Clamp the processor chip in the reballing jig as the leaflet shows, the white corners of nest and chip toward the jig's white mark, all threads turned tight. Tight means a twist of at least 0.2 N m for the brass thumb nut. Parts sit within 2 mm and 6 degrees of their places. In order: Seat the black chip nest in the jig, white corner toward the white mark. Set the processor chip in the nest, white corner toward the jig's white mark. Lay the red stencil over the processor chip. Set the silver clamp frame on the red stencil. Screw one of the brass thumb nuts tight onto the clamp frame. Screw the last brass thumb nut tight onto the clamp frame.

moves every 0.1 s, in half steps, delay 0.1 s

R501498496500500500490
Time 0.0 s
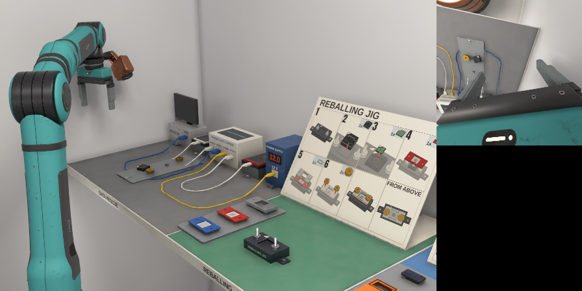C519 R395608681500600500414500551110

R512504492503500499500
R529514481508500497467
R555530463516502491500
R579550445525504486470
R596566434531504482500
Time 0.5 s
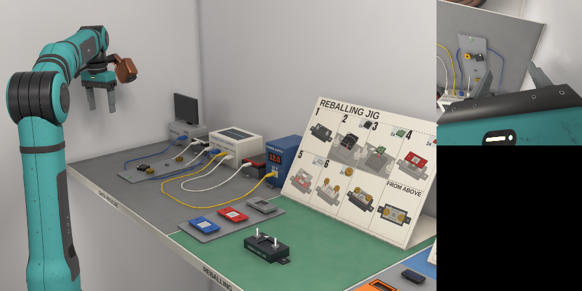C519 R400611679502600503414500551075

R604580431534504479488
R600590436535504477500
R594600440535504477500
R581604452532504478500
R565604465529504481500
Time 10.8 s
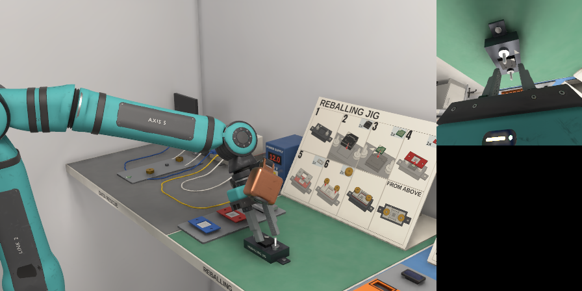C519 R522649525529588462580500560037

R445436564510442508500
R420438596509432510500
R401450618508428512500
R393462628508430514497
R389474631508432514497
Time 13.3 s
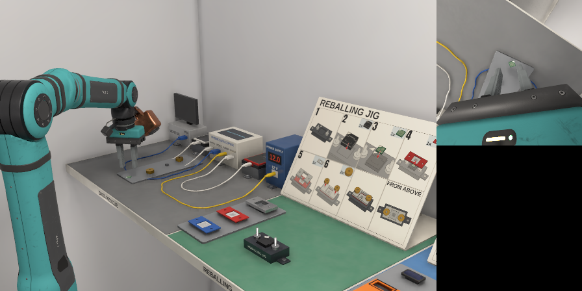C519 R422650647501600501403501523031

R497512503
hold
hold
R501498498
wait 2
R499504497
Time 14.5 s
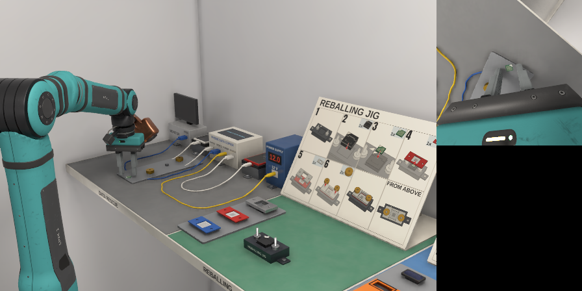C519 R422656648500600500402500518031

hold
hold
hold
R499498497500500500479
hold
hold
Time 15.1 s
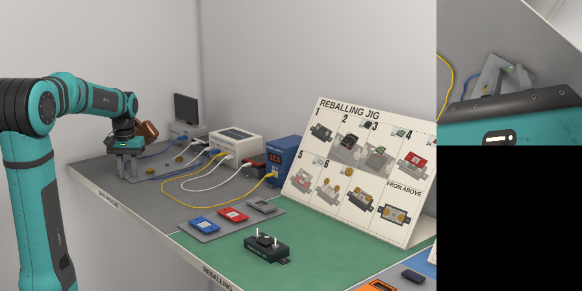C519 R422658648500600500402500518021

hold
hold
R501498498500500500496
R501498498500500500505
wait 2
R501488498
R501472496500502500500
R507448488500514500500
R518430475500530500500
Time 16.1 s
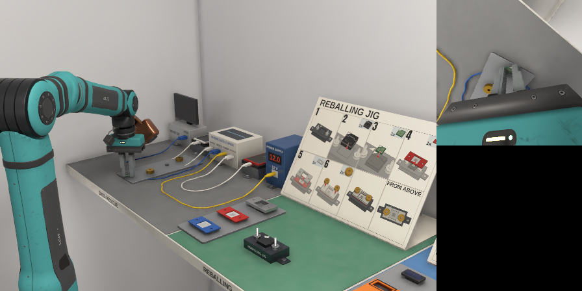C519 R422655648500600500402500518014

R542420448500548500500
R565418420500558500500
R583426397500562500500
R589438386500562500500
R593452382498558499500
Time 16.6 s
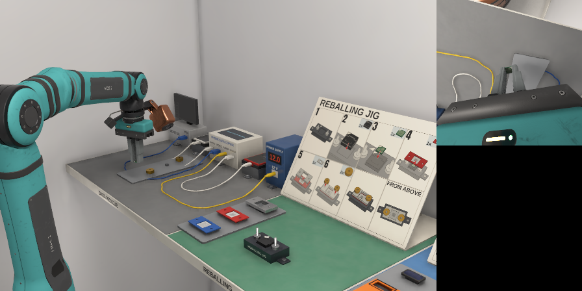C519 R433639634500600501415499553014

R596462380498556499500
R598468379498554499500
R599474377499554497500
R600478376499552497500
R600484376499552497500
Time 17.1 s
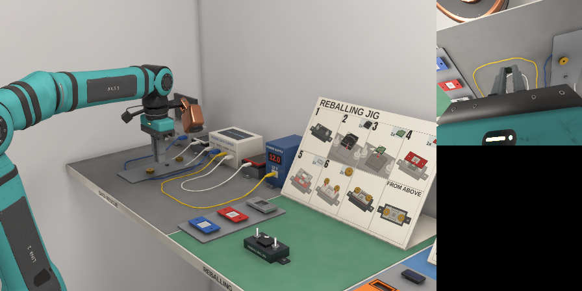C519 R452632611499600501441498581014

R600488376498550499500
R600492376496550499500
R600494376496550499500
R602498376496552499500
R602502376498552499500
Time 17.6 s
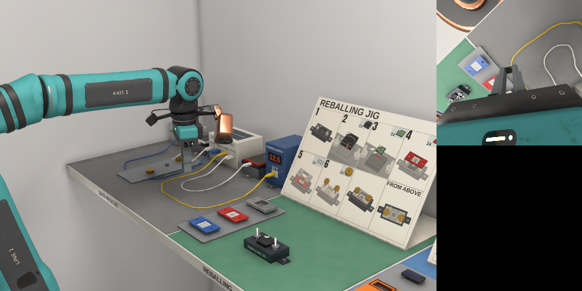C519 R475630582499600501479499598014

R602506376498552499500
R600510376498552499500
R600514376496552499500
R600522376496554499500
R599528377496556499500
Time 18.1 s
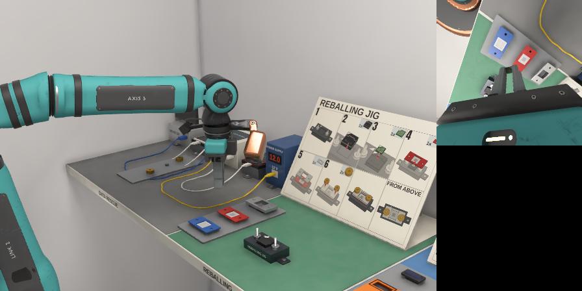C519 R495631559499600501515499599014

R596538379498558499500
R592548383498560499500
R581562396498560499500
R567572415496558499500
R543570444498548499500
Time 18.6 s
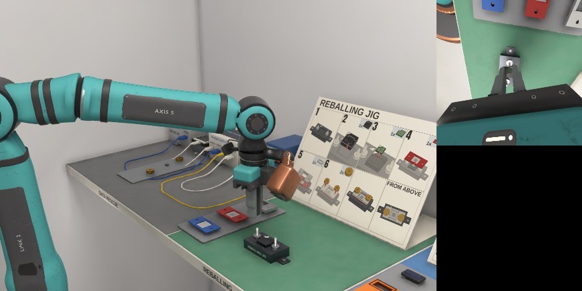C519 R516641532499600501559499581014

R523558468498534499500
R509536488498518499500
hold
hold
hold
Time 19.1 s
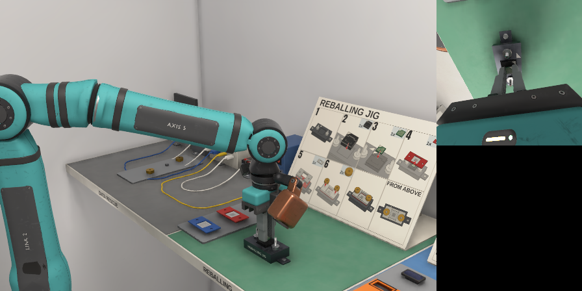C519 R521651527500600500573500568014

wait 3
R496498499
hold
hold
R496498500
R496502500501502498500
R496504500
R496508499
R498506499500500500500
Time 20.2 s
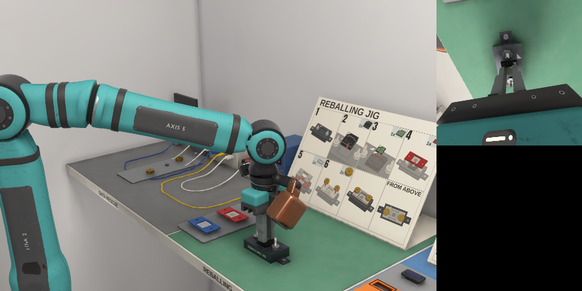C519 R521651527500600500574500567014

hold
hold
R498498499
hold
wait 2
R496498499501500498510
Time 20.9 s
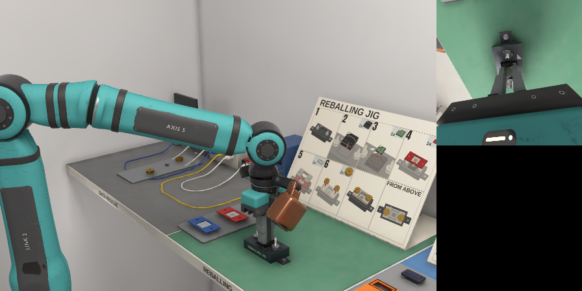C519 R521652527500600500574500567014

R496498499501500498506
hold
R498498499500500500500
hold
hold
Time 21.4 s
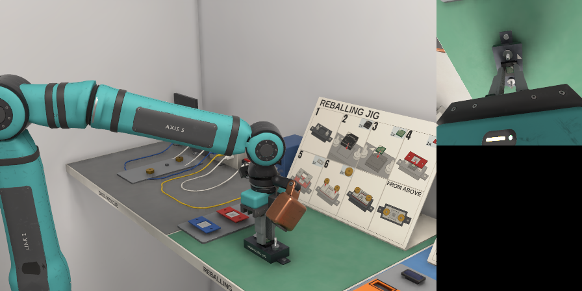C519 R521652526500600500574499567020

R498484499
R497472501500498500500
R493466506497486497500
R489472513494472493500
R480478531490452487500
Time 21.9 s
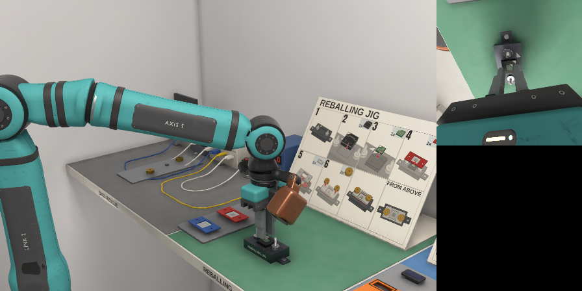C519 R521649527501600500573500569020

R468480550489438485513
R459482568488430480500
R453484576491428479526
R451490582493428478500
R452494584496426477520
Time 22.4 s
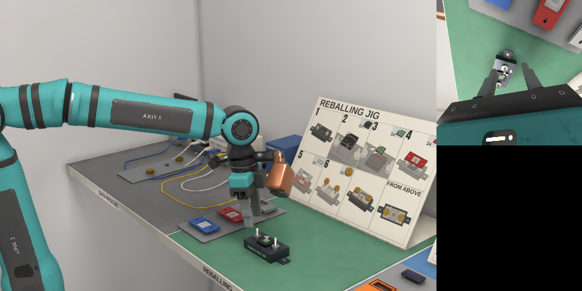C519 R513645539515599495532500595052

R452496586499426476500
R453498587503426475519
R455502583505428476500
R458508580506428479509
R467510569508434479500
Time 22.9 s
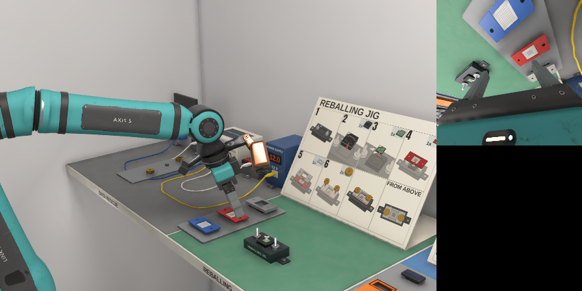C519 R504645558532594507477501597099

R476514555511440483500
R486512535510454487500
R495512519507468492500
R499506508504484495500
hold
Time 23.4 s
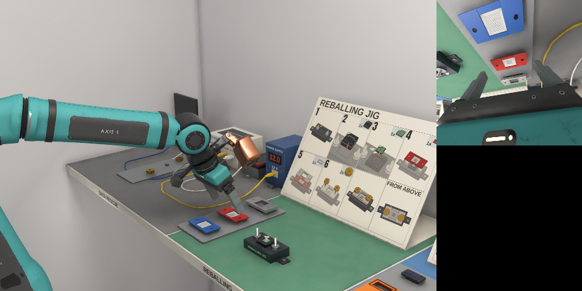C519 R500648567536590524443501582100

R500498500
hold
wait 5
R504508500
R509520504
R514532508
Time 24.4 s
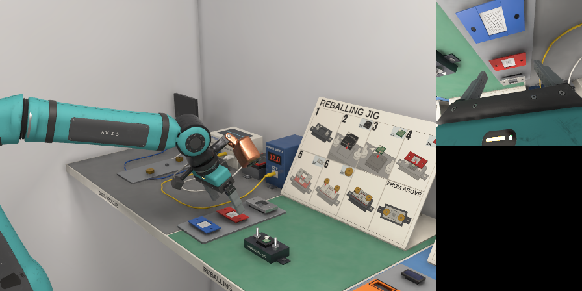C519 R500648568536590526442500581100

R513536510
R512532509
R509524505
R504512501
R502504501
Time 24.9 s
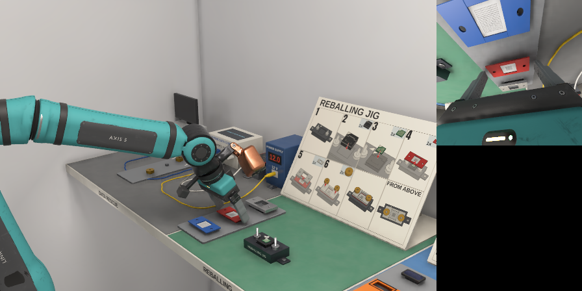C519 R503655570536590525442500581100

hold
R498498499500500500480
hold
R499498497
hold
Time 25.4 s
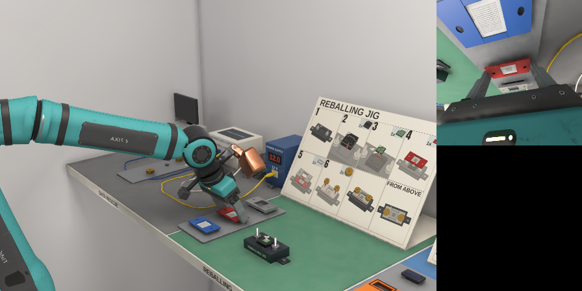C519 R503656570536590525442500581083

R500498500500500500494
R498498499
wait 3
R501486498
R501474496
R509458478
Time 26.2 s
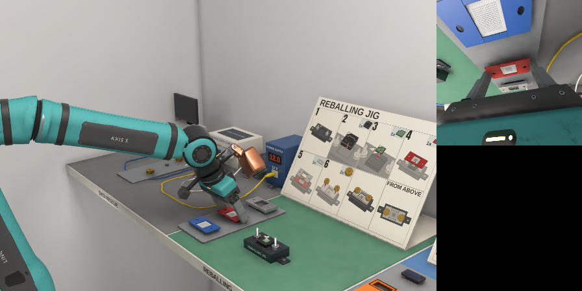C519 R503655570536590525442500581083

R518452453
R535450415
R549452384
R558462362
R561472354
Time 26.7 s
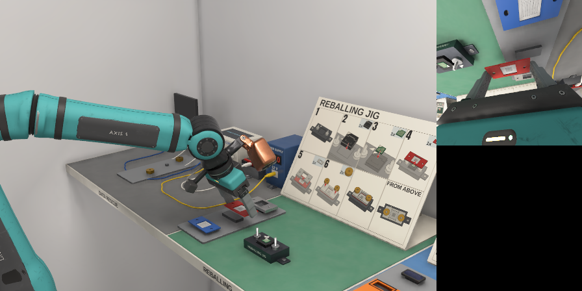C519 R508647558536590526442500581083

R559486360
R553498375
R538512407
R523520440
R509518471
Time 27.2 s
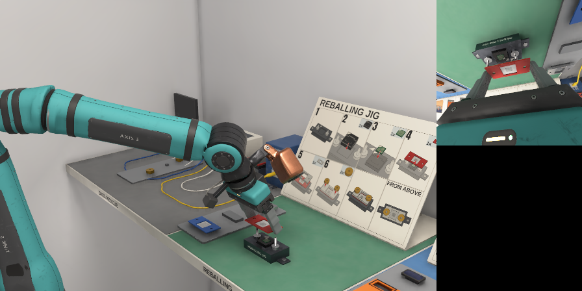C519 R521644529536590526442500581083

R502510488
hold
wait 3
R498500499
R498504499501500498500
R498510499
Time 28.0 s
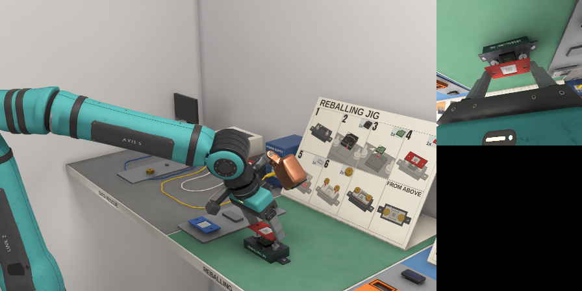C519 R522646527536590525442500581083

R496512499
R496512499
R498516499
R498516499
R498514499
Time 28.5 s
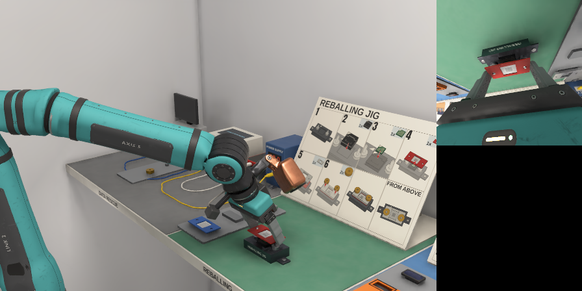C519 R522649527537589526442500581083

R499512497
R499512497
R499510497
hold
hold
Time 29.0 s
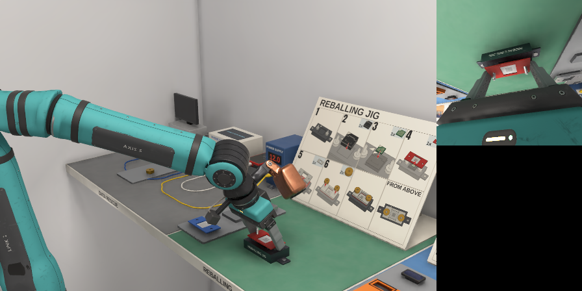C519 R522652527536589526442500581083

R498498499
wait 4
R499498497500500500510
R499498497500500500508
hold
hold
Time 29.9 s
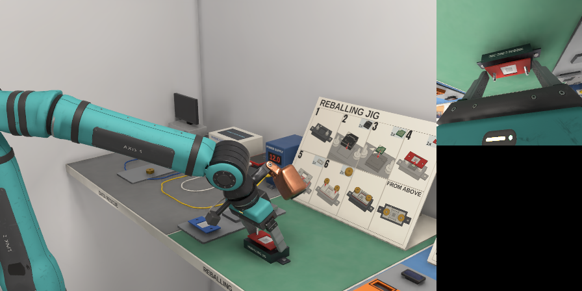C519 R522652527536589526442500581092

R498492499
R498480499
R498460506
R497440518
R495428547
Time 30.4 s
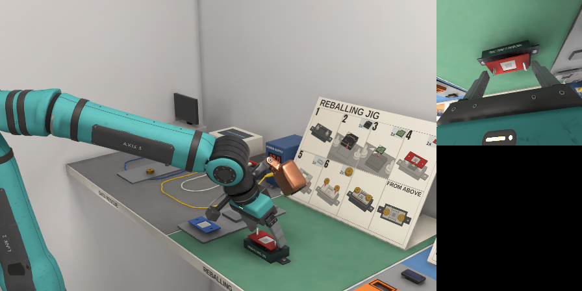C519 R522649527536589526442500581091

R492428587501500498500
R490440625503500499503
R490458646503500497500
R491482655
R494504659
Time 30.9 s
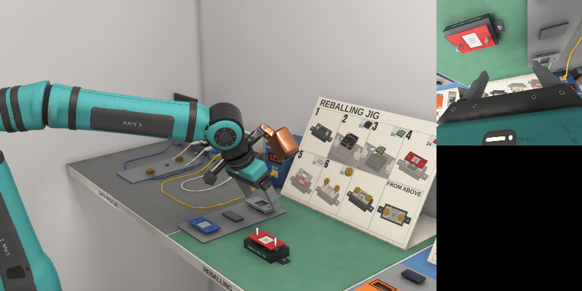C519 R521636549537589526442501582094

R495526650503500499506
R500548633
R500560601
R503560565504500500500
R502546533
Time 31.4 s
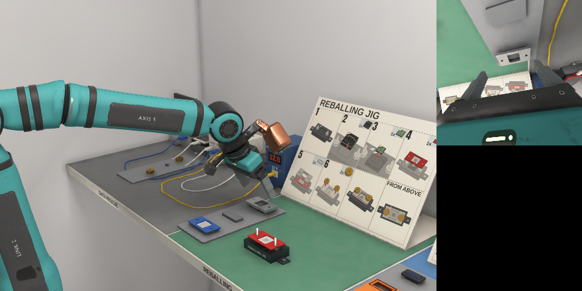C519 R520642576538589526442501582100

R500526511503500499500
hold
hold
hold
R502504501
R505512504
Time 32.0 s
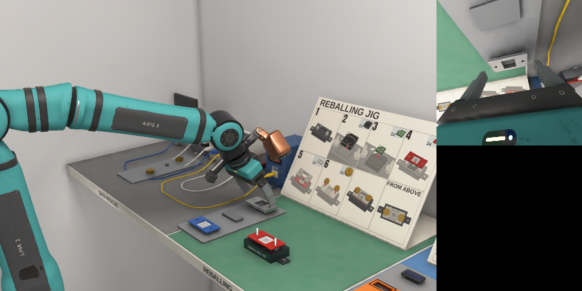C519 R521649581538588527442500582100

R509522505
R510526508
R509524505
R507516505
R504508501
